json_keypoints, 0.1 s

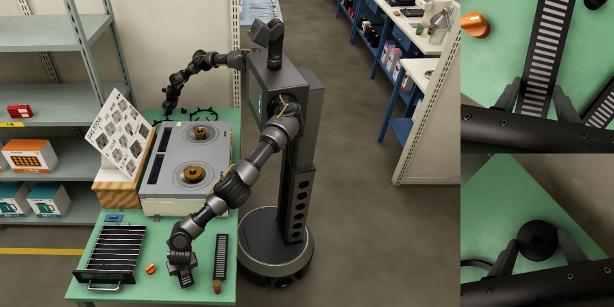R 554 -699 869, 31 -31 -90, -70 -71 0, 65. L 569 523 898, 5 -29 -96, -99 -17 0, 53. Base. Camera 491 1264 2120, -14 -75 -65, -98 21 -4
{"right": {"points": [516.5, -662.5, 976.4, 584.1, -668.7, 868.6, 524.3, -729.7, 868.4]}, "left": {"points": [563.4, 557.8, 1012.5, 533.6, 516.9, 897.7, 605.4, 529.2, 897.8]}, "base": [0.0, 0.0, 0.000]}

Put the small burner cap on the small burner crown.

{"right": {"points": [516.8, -662.6, 976.8, 571.4, -682.0, 869.0, 537.6, -716.3, 868.8]}, "left": {"points": [563.1, 557.8, 1012.8, 538.2, 517.6, 898.1, 600.6, 528.2, 898.3]}, "base": [-0.2, 0.0, 0.000]}
